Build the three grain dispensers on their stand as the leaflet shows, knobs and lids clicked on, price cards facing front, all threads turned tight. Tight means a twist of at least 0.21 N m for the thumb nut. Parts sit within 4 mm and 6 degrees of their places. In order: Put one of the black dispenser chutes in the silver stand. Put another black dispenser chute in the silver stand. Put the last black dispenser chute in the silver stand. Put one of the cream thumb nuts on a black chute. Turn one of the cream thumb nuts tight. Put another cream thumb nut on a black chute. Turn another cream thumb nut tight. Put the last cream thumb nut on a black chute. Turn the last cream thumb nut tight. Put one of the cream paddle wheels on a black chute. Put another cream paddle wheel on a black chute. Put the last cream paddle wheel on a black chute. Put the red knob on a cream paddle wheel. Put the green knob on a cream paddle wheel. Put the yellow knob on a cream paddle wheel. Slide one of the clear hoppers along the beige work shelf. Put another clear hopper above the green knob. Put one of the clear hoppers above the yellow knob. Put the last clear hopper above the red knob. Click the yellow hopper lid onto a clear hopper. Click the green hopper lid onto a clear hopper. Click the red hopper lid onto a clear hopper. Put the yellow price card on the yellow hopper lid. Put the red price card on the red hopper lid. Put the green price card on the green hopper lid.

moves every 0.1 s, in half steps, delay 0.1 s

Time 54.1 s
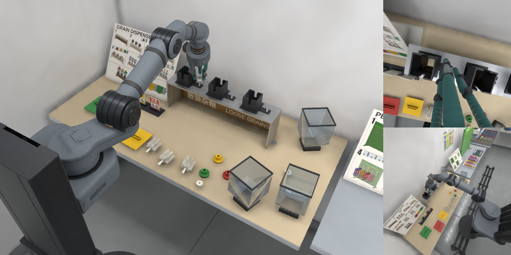C543 R510733588506593536591480536030e478647512

R500514500500500498500
R500516500
R500516500
R500514500
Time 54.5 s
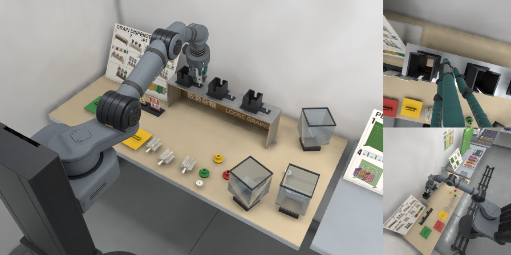C543 R510736588507593536591479536030e478648513

hold
R500502500
hold
hold
R500504500
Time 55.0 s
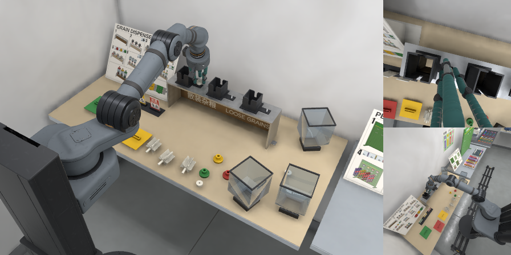C543 R510738588507593536591479536030e479649513

R500508500500502500500
R500508500500512500500
R502504500500520500500
R502504500500524500500
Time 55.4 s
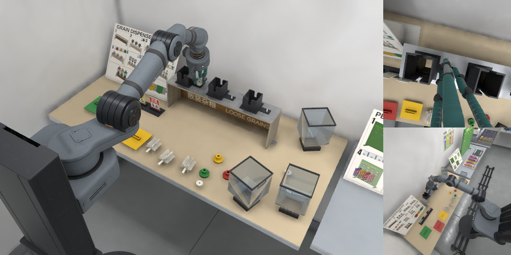C543 R510739588508593536592479533030e478649513

R502504500500526500500
R502504500498526500500
R502502500500524500500
R500502500500514500500
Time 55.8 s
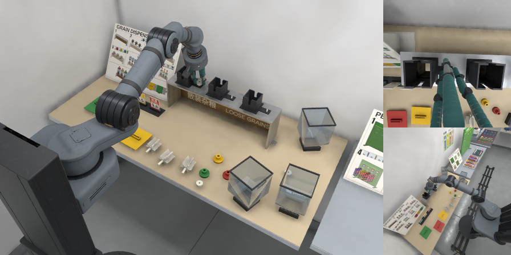C543 R510739588514593534597480515030e475648515

R500502500500504500510
hold
R500500500
hold
